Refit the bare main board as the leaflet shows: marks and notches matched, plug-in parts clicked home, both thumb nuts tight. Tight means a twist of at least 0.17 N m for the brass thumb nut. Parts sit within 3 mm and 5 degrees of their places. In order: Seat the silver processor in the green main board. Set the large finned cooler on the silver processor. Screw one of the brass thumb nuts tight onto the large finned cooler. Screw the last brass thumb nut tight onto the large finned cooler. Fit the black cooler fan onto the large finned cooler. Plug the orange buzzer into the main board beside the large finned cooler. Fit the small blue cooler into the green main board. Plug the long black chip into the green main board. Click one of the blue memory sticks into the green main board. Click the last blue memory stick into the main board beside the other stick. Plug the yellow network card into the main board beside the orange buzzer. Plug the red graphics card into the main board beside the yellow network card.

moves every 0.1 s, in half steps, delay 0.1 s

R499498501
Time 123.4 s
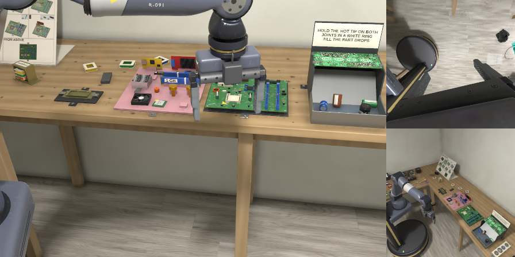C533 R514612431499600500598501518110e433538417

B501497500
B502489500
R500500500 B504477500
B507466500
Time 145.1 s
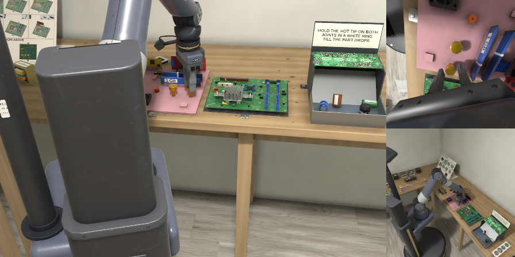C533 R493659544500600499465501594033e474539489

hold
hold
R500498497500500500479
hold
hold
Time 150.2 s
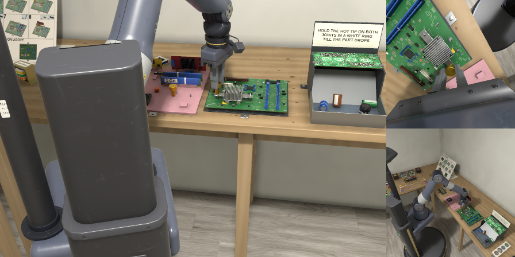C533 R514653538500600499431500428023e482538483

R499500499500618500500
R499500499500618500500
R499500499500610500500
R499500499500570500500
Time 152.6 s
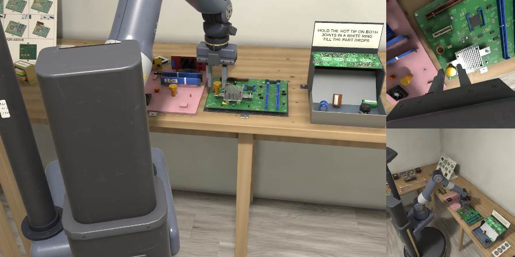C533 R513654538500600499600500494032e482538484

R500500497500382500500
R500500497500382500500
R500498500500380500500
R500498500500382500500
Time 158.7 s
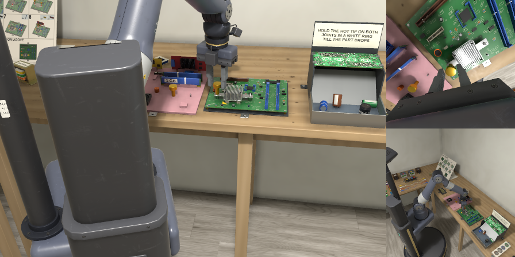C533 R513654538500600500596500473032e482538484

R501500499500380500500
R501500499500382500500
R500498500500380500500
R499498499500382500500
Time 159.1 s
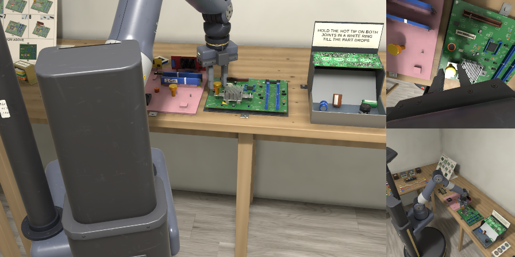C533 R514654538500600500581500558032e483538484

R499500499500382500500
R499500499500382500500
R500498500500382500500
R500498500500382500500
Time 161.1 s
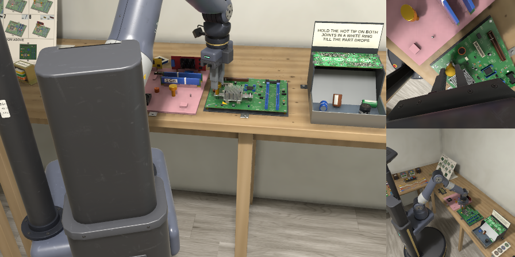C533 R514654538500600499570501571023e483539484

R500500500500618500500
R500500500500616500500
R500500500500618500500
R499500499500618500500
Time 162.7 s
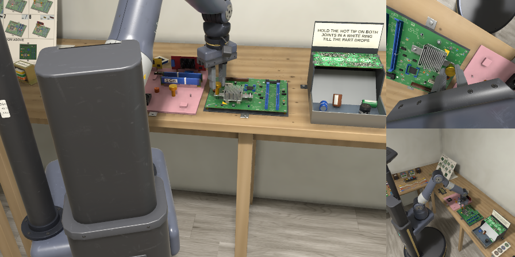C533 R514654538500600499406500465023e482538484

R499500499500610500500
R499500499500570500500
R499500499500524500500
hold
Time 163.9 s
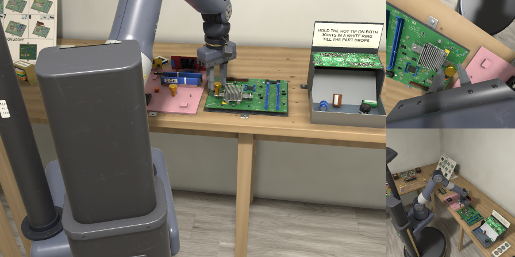C533 R513654538500600499434500425032e482538484

R501498499500380500500
R500498497500382500500
R499498499499380501500
R500500500499380501500
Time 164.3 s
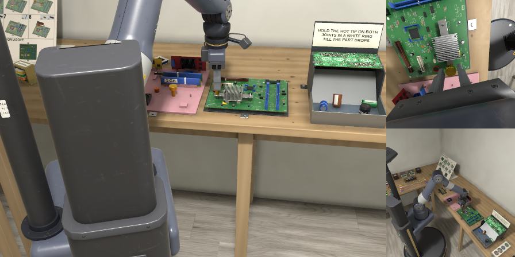C533 R513654538500600499517499402032e482538484

R500500500500380500500
R499500499500380500500
R499498499500380500500
R500498500500380500500
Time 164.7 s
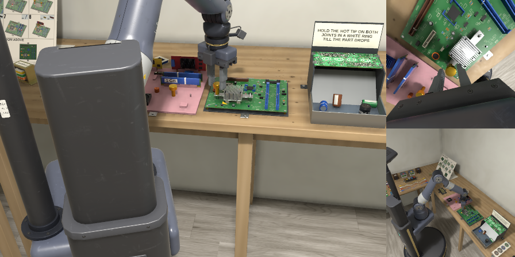C533 R513654538500600499588499452032e482538484

R501498499500380500500
R500500497500382500500
R499500499500382500500
R500500500500382500500
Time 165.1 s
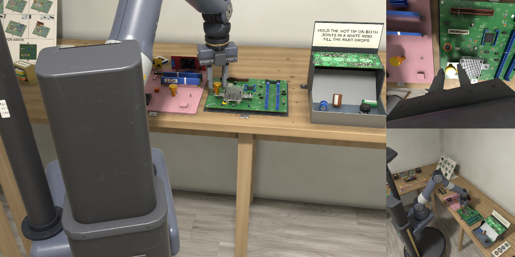C533 R514654538500600499592500539032e482538484

R500498500500382500500
R499498499500382500500
R499498499500382500500
R499500499500380500500
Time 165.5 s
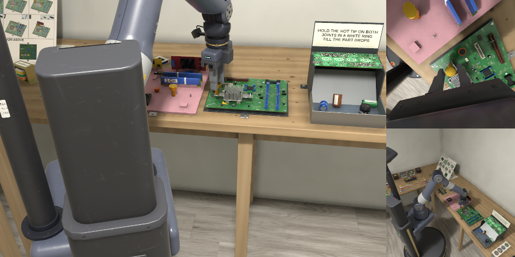C533 R513654538500600499527501596032e482538484

R501500499500382500500
R501500499500382500500
R500498500500390500500
R499498499500430500500
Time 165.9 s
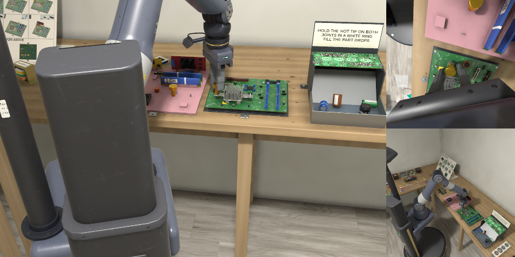C533 R514654538500600499443501582032e483539484

R499500499500476500500
R499500499500496500500
hold
R500498500500508500468
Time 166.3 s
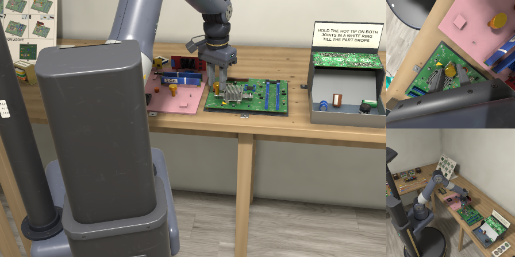C533 R513654538500600499427501568032e483539484

R501498499500550500500
R500500497500594500500
R499500499500616500500
R499500499500620500500
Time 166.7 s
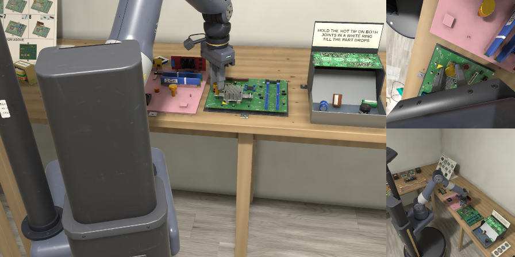C533 R514654538500600499466501594023e483539484

R499500499500618500500
R499500499500618500500
R499500499500618500500
R499500499500618500500
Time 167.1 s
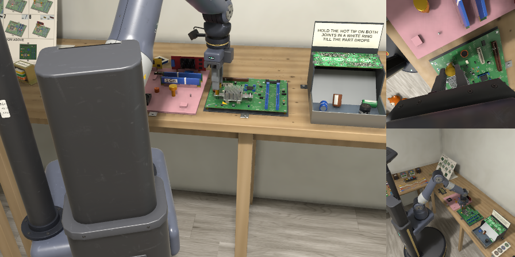C533 R514654538500600499552501585023e483539484

R499500499500620500500
R500500500500618500500
R500500500500618500500
R500500500499618499500
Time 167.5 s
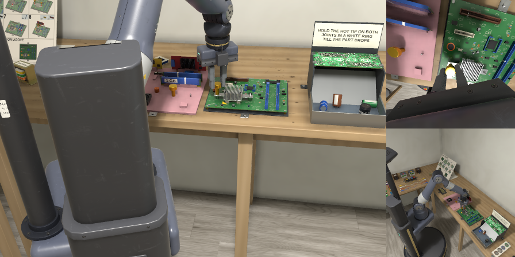C533 R514654538499600500599501513023e483539484

R500500500499620499500
R500500500500618500500
R500500500500618500500
R500500500500618500500
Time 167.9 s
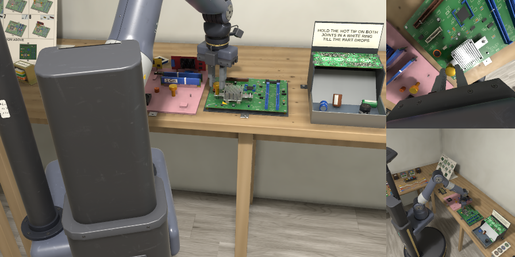C533 R514654538500600499572500430023e483539484

R500500500499618499500
R500500500499618499500
R500500500499618499500
R500500500499620499500
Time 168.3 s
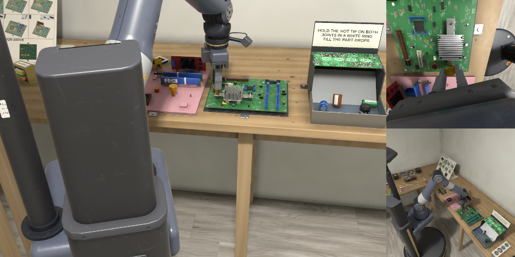C533 R514654538500600499491499400023e483539484

R500500500500618500500
R499500499500620500500
R499500499500620500500
R499500499500618500500
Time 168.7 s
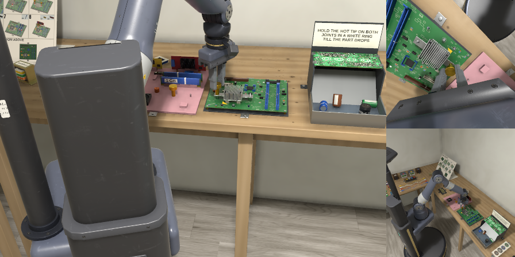C533 R514654538500600499416500445023e483539484

R499500499500618500500
R499500499500608500500
R499500499500568500500
hold
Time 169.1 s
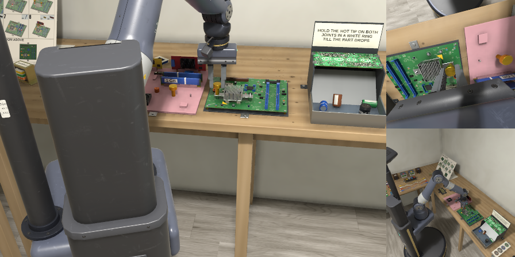C533 R514654538500600499403500523023e483539484

hold
hold
R499500499500450500510
R499500499500400500509
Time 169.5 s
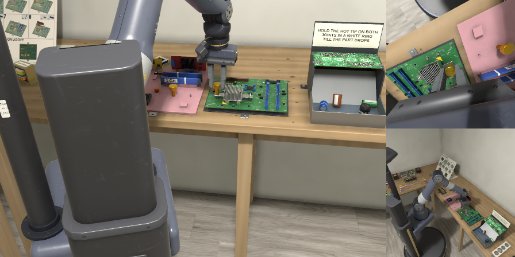C533 R514654538500600499403500524023e483539484

R499500499500382500500
R500498500500382500500
R500498500500382500500
R501498499500382500500
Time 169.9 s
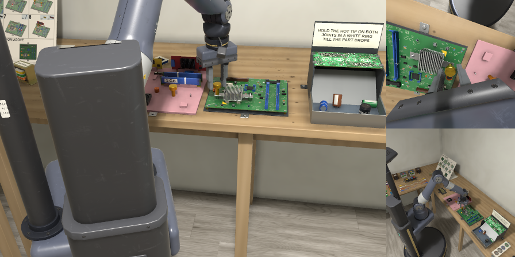C533 R513654538500600499419500441032e482539484

R501498499500380500500
R500500500500382500500
R499500499500382500500
R499500499500382500500
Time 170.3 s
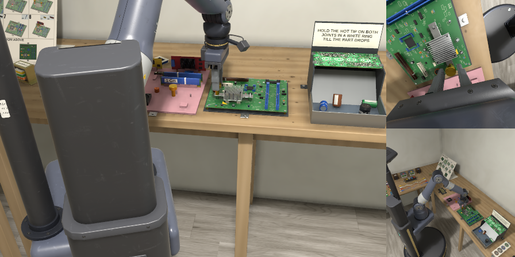C533 R514654538500600499496499400032e482539484

R500498500500382500500
R500498500500382500500
R499498499500382500500
R500500497500380500500
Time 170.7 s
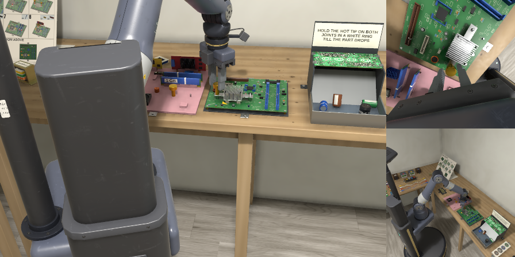C533 R513654538500600500575500434032e482538484

R501500499500382500500
R500500500500382500500
R499498499500382500500
R499498499500382500500
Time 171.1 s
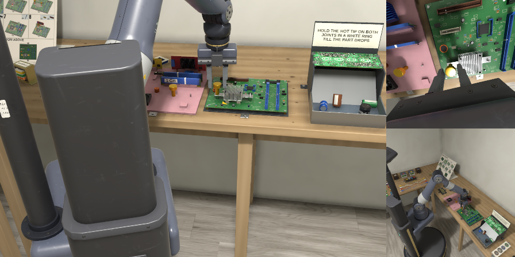C533 R514654538500600500599500517032e483538484

R499498499500380500500
R500500500500382500500
R500500500500382500500
R501500499500382500500
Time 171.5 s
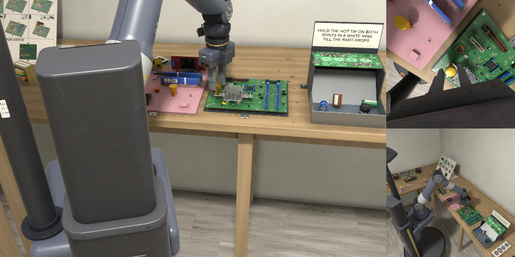C533 R513654538499600499549501587032e483539484

R500498497500380500500
R499498499500382500500
R499498499500382500500
R500500500500388500500
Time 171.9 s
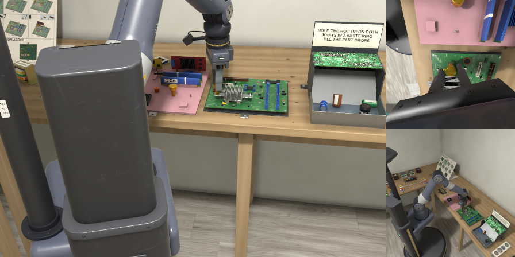C533 R513654538500600499463501593032e483539484

R500500500500428500500
hold
hold
hold
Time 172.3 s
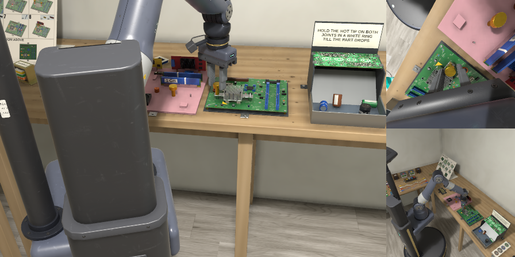C533 R514654538500600499428501569032e483539484

R500498497501550499468
R500498497501598499500
R499500499500616500500
R500500500500618500500
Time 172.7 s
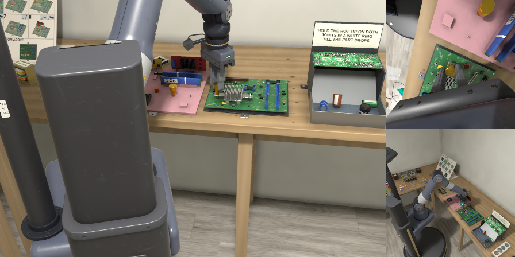C533 R514654538500600499467501594023e483539484

R500500500500618500500
R500500500500618500500
R500500500500618500500
R499500499500618500500
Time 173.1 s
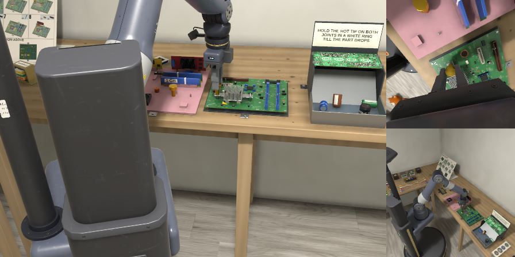C533 R514654538500600499553501585023e483539484

R499500499500620500500
R499500499500620500500
R499500499500618500500
R499500499500616500500
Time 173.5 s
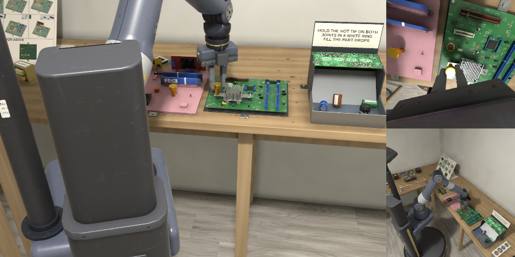C533 R514654538500600499599500512023e483539484

R499500499500618500500
R499500499500618500500
R499498499500618500500
R499498499500618500500
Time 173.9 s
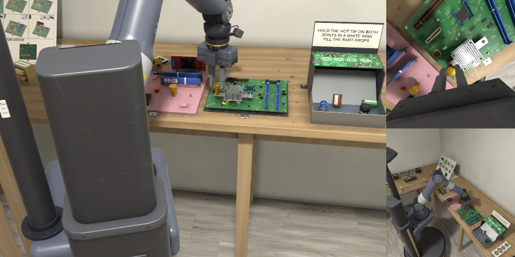C533 R514654538500600500572500430023e483539484

R499498499500618500500
R499498499500618500500
R499498499500618500500
R499498499500618500500
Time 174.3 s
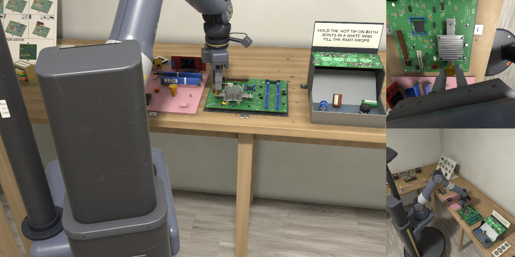C533 R514654538500600500491500400023e483538484

R499498499500618500500
R499498499500618500500
R499498499499618501500
R499498499499620501500
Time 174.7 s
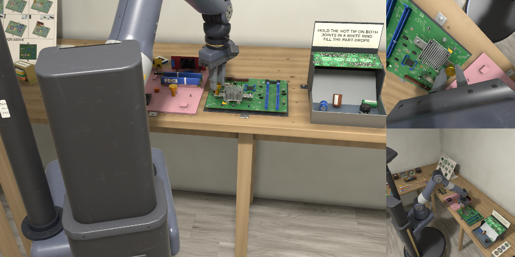C533 R514654538500600500417500444023e483538484

R499498499500618500500
R500498500500612500500
R499498499500474500500
R499500499500430500500
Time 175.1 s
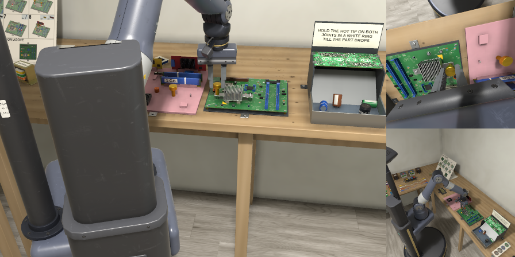C533 R514654538500600499401500515023e483539484

hold
hold
hold
R500500497500452500510
